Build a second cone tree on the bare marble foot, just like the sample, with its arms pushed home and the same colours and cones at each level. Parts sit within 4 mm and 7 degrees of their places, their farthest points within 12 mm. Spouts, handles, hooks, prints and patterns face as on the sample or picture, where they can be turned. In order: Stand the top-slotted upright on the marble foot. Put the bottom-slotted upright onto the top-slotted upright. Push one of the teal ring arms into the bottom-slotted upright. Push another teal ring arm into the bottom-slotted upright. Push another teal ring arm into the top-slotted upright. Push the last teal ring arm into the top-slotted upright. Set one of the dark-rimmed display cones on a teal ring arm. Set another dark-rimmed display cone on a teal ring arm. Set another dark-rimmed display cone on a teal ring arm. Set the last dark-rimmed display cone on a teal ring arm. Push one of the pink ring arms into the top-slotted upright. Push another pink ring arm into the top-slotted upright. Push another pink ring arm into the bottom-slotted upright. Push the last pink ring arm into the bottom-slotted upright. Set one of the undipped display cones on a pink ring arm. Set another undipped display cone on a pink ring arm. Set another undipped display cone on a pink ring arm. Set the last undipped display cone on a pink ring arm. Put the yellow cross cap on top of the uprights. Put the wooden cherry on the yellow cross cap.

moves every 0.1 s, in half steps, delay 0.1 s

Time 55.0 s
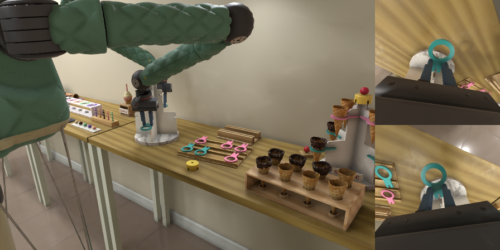C519 R449607563501599515401499514024e532498478 L460606635497597476599500485023e350490648

R499504508 L497504488502498500500
R499504510 L496504484
R501500512 L498500484
R501498512 L498496484
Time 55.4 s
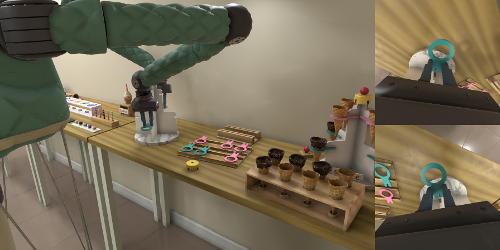C519 R449608565502599514401500514024e532499480 L459608633497597477599500486023e350490648

R501498512 L496496482498500500500
R501496510502500500500 L496496482
R501496510 L496496482
L499496486
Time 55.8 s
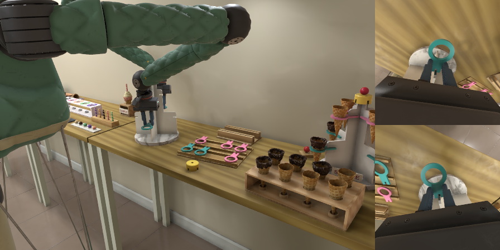C519 R450608568502599514401500514024e531499482 L459608630497597476599500486023e350490648

hold
R500496500
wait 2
R502496502 L499498490498502502500
R502498504502498500500 L499500488
